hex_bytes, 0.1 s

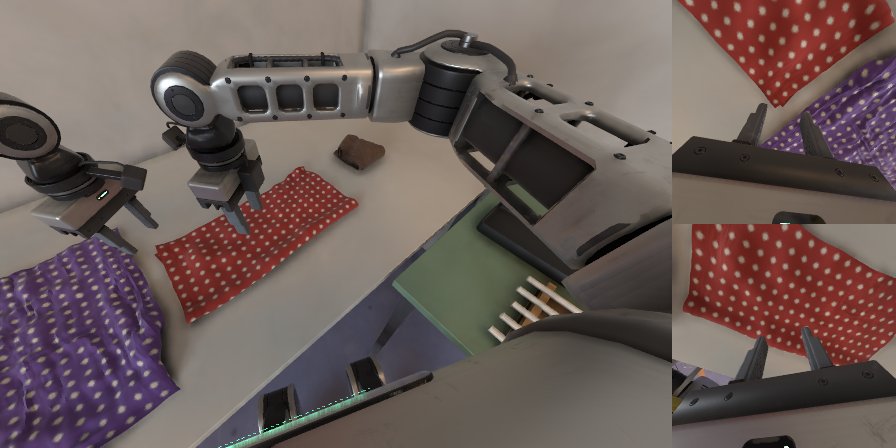R -156 316 271, 0 100 0, 19 0 98, 47. L -356 339 244, 1 100 1, -20 1 -98, 46. Base. Head -17 52. Camera 1214, 0 78 62, 100 0 0

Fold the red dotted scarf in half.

83774382280C8008D99237FA80180D81C8178D7957800800800800800
